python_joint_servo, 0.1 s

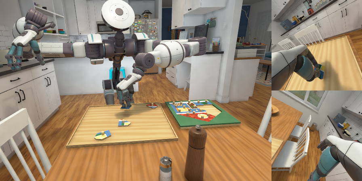R joints 118 100 -56 129 -105 93 -119, 519 -538 312, 0 1 -100, 82 -57 0, 119, tips 21 -14 152, 30 130 154, 6 130 155. L joints 127 34 -97 112 86 -47 5, 651 -92 80, -1 0 -100, -27 96 0, 0, tips 21 -44 152, 25 -72 155, 9 -55 84. Torso joints 292. Base. Camera 1424 -269 407, -91 28 -31, 30 95 -4
right.servo_j([2.068, 1.738, -0.977, 2.258, -1.833, 1.626, -2.073])
right.gripper.move(0.119)
right.move_thumb(0.021, -0.014, 0.152)
right.move_index(0.030, 0.130, 0.154)
right.move_middle(0.006, 0.130, 0.155)
left.servo_j([2.212, 0.588, -1.694, 1.947, 1.500, -0.820, 0.086])
left.gripper.move(0.000)
left.move_thumb(0.021, -0.044, 0.152)
left.move_index(0.025, -0.072, 0.155)
left.move_middle(0.009, -0.055, 0.084)
torso.move(0.292)
base.move(0.000, 0.000, 0.000)

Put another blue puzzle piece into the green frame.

right.servo_j([2.069, 1.737, -0.975, 2.258, -1.833, 1.629, -2.073])
left.servo_j([2.239, 0.703, -1.718, 2.022, 1.373, -0.829, 0.311])
left.move_thumb(0.023, -0.053, 0.151)
left.move_index(0.026, -0.064, 0.152)
left.move_middle(0.009, -0.055, 0.081)
